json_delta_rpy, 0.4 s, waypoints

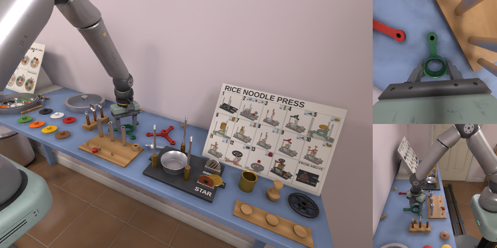R 516 -18 16, 0 0 -100, -87 49 0, 59. Base. Camera -41 -518 490, 80 31 -51, 41 -91 9

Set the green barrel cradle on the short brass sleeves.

{"arm": {"position": {"x": -12.4, "y": -36.5, "z": 72.5}, "rotation": {"roll": 0.0, "pitch": -0.2, "yaw": 0.0}, "grip": 0.45}}
